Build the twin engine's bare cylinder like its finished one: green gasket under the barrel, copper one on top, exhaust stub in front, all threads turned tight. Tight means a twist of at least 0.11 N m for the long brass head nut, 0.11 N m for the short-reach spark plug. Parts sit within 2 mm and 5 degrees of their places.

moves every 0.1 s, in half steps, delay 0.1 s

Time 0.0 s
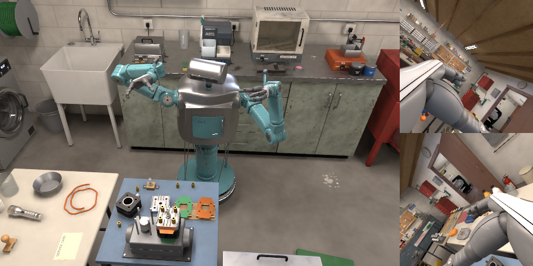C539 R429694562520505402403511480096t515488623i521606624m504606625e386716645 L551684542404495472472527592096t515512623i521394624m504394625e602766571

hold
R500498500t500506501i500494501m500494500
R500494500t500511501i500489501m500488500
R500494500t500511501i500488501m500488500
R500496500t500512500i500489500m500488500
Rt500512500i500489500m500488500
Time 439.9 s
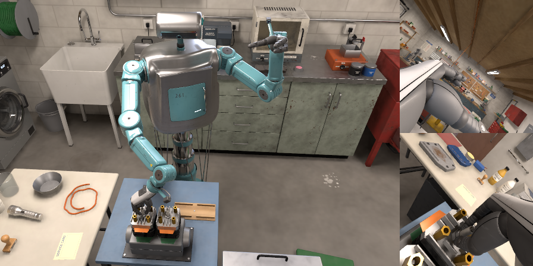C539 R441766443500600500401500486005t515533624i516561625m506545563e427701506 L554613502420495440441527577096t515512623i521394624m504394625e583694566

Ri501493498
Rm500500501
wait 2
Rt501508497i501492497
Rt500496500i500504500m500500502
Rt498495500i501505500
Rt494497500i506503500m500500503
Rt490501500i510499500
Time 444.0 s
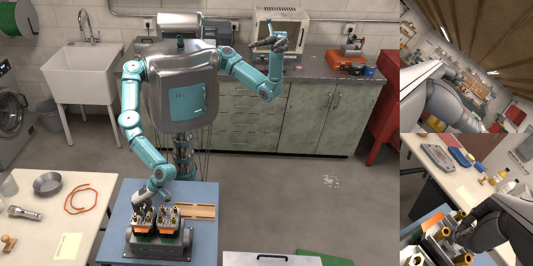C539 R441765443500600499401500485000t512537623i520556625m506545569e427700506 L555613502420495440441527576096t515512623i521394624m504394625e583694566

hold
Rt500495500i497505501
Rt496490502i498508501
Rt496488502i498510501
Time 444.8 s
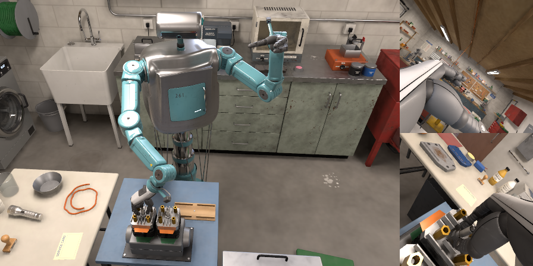C539 R441766444500600500401500485011t512530624i520564626m506545570e427701506 L554613502420495440441527577096t515512623i521394624m504394625e583694566

Rt493507500i507494500
Rt499510499i500490498
Rt508515498i494486496
Rt512516497i493485495
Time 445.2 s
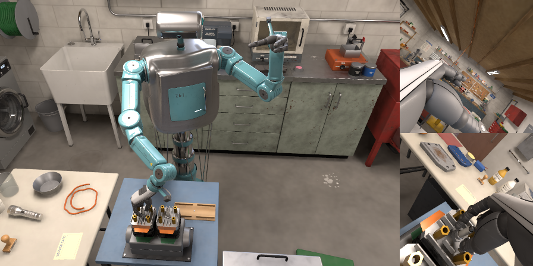C539 R442765443501600500401501485000t504536624i527556625m506545570e427700506 L555613502420495440441527576096t515512623i521394624m504394625e583694566

Rt512508498i496490496
Rt511508498i497493497
Rt512509497i497492496
Rt512510496
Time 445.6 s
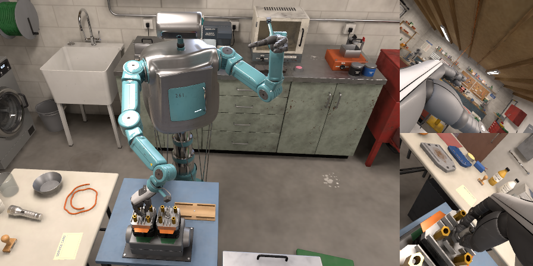C539 R441765443500600500401500485000t507539624i523553625m506545570e427700506 L554613502420495440441527576096t515512623i521394624m504394625e583694566

Ri496491495
Rt513511495i496490495
Rt512512495
Ri498488495
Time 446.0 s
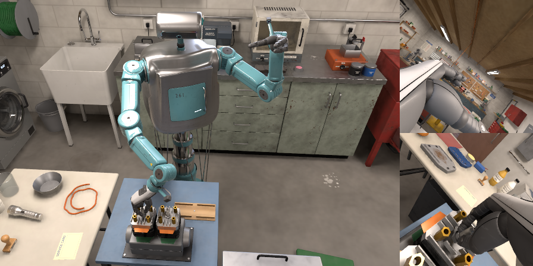C539 R441765443500600498401500485000t513537623i520555625m506545569e426700506 L554613502420495440441527576096t515512623i521394624m504394625e583694566

hold
Rt499493501i496507501
Rt496488501i497510501
Rt495489501i498510501
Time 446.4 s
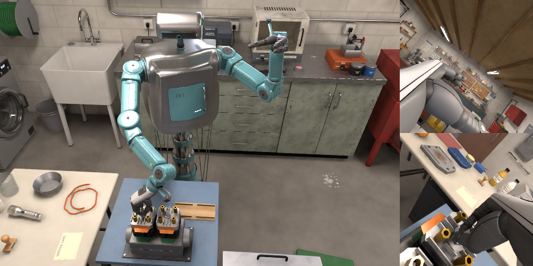C539 R441765443500600499401500485004t519534623i516560625m506545568e426700506 L554613502420495440441527577096t515512623i521394624m504394625e583694566

Rt492494501i503505501
Rt489500500i509500500
Rt487505500i512495500
Rt490507500i509493500
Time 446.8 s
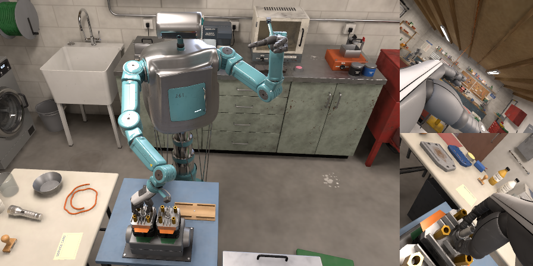C539 R441766444500600500401500485009t507531624i524563626m506545570e427701506 L554613502420495440441527577096t515512623i521394624m504394625e583694566

Rt497509500i503492499
Rt505513498i497488497
Rt511516497i493485495
Rt513510498i494489496
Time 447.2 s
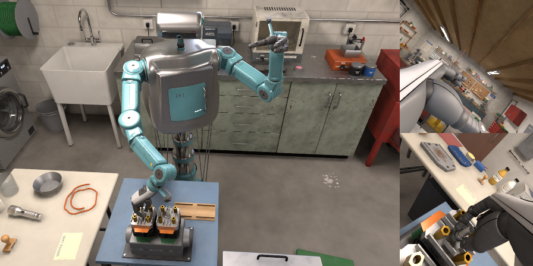C539 R441765443501600500401501485000t507541623i525552624m506545570e427700506 L554613502420495440441527577096t515512623i521394624m504394625e583694566

hold
Rt510507498
Rt511508497i497493496
Rt511509496i496492495
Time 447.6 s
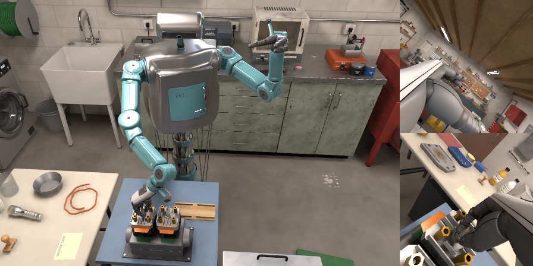C539 R441765443501600499401500485000t507540623i523553624m506545570e426700506 L554613502420495440441527576096t515512623i521394624m504394625e583694566

Rt512510495i496491495
Rt512511495
Rt512513495i497489495
Ri498489496
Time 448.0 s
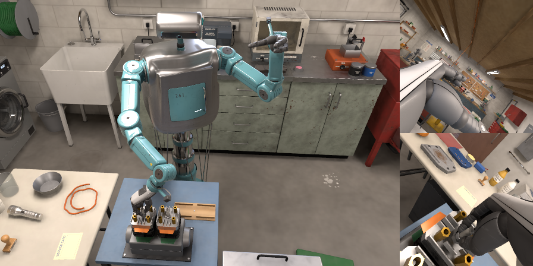C539 R441765443500600498401500485000t508537622i519555624m506545569e426700506 L554613502420495440441527576096t515512623i521394624m504394625e583694566

Rt508512496i499489496
Rt508504499i500497499
Rt508495501i498507501
Rt508492501i498510501
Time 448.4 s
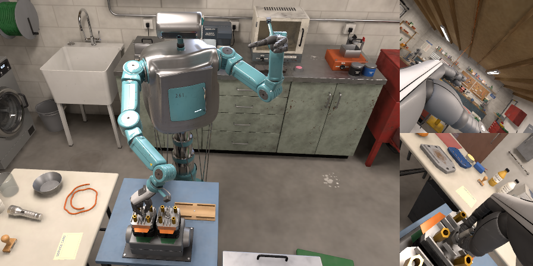C539 R441765443500600499401500485002t512534623i517557624m506545569e426700506 L554613502420495440441527576096t515512623i521394624m504394625e583694566

hold
Rt500496500
Rt499499500
hold
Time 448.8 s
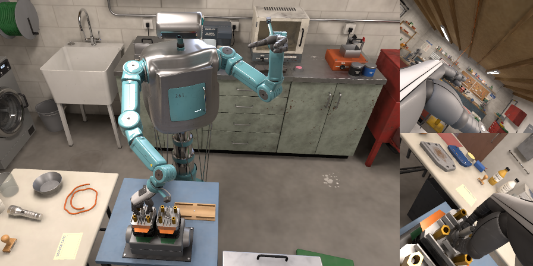C539 R441766444500600500401500485011t515530623i515566625m506545570e427701506 L554613502420495440441527576096t515512623i521394624m504394625e583694566

Rt500499500
Rt500499501m500499504
Rt500498501
Ri500498500
Rt500502501i500496500
Rt500503501i500496500
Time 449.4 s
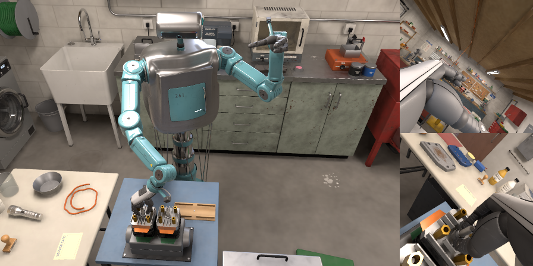C539 R441766444500600500401500485010t515530624i516565625m507544574e427701506 L554613502420495440441527576096t515512623i521394624m504394625e583694566

Rt500504500i500495500
Rt500505500i500497500
Rt500503499i500497499
Rt500508497i501492497m500500498
Rt501511496i502489496m500500497
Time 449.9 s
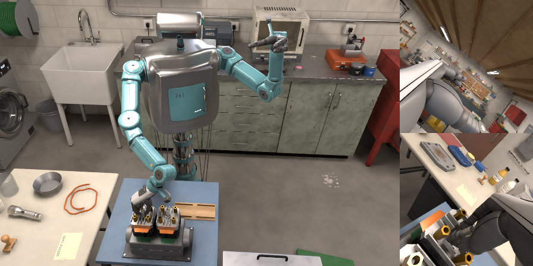C539 R441766443500600500401500485004t515533624i516561625m507544572e427701506 L554613502420495440441527577096t515512623i521394624m504394625e583694566

Rm500500497
Rm500500497
Rm500500497
Rm500500497
hold
Rm500500497
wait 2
Rt502512497i502489497m500500497
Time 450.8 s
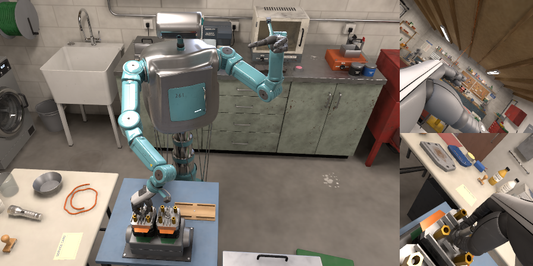C539 R441766444500600500401500485004t515534624i516560625m507545566e427701506 L554613502420495440441527577096t515512623i521394624m504394625e583694566

Rt502513496i502488496
Rt501512497i501489497m500500497
Rt501510497i501490497
Rt501506498i500494498
Ri501494498
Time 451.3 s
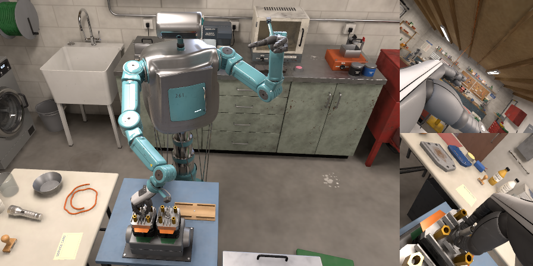C539 R441766443500600500401500485005t515533624i516561625m507545563e427701506 L554613502420495440441527577096t515512623i521394624m504394625e583694566

Rm500500501
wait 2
Rt501510497i502491497
Rt500497500i500503500m500500502
Rt499495500i501505500
Rt495496500i505503500m500500503
Rt490501500i509499500
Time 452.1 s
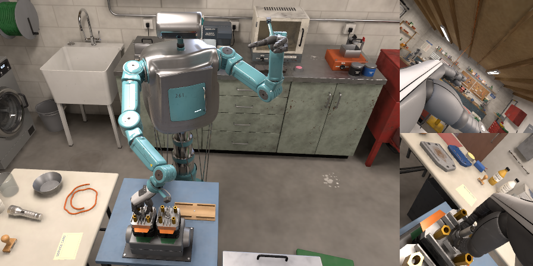C539 R441766444500600500401500485010t513530624i518564625m507545566e427701506 L554613502420495440441527577096t515512623i521394624m504394625e583694566

Rt488505500i511495500m500500502
Rt492507500i508494500m500500502
Rt498509500i502492499
Rt507513498i496488497
